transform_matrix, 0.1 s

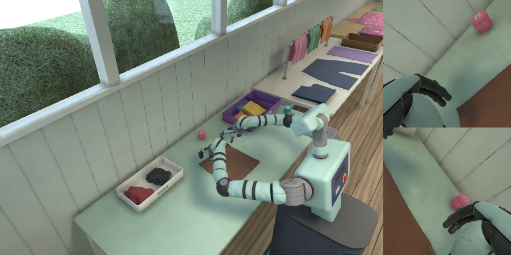R 682 -108 67, 5 2 -100, 97 22 6, 51, tips 12 7 104, 18 71 105, 4 71 105. L 681 120 67, 5 0 -100, -100 -1 -5, 50, tips 12 -8 104, 18 -71 105, 3 -71 105. Base. Camera -134 1126 1267, 54 -59 -59, -76 -65 -5
right matrix: -0.221 0.974 0.053 0.682 0.975 0.220 0.016 -0.108 0.004 0.055 -0.998 0.067; gripper: 0.051; thumb: 0.012 0.007 0.104; index: 0.018 0.071 0.105; middle: 0.004 0.071 0.105
left matrix: 0.011 -0.999 0.053 0.681 -1.000 -0.011 0.000 0.120 0.000 -0.053 -0.999 0.067; gripper: 0.050; thumb: 0.012 -0.008 0.104; index: 0.018 -0.071 0.105; middle: 0.003 -0.071 0.105
base: 0.000 0.000 0.000

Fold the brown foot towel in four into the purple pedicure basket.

right matrix: -0.263 0.963 0.051 0.674 0.965 0.262 0.018 -0.107 0.004 0.054 -0.999 0.070
left matrix: -0.041 -0.998 0.051 0.681 -0.999 0.041 -0.002 0.119 0.000 -0.051 -0.999 0.071
